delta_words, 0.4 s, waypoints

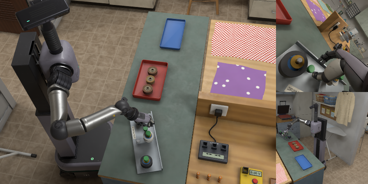R -60 1415 849, 0 100 0, 100 0 -2, 34, tips 12 16 104, 20 62 105, 5 62 105, -8 34 55. Base. Camera 2381, -5 80 60, 100 7 0

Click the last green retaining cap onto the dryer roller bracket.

R left 1 down 34 open 1t500500500i500500500m500500500r500500500 B500500500
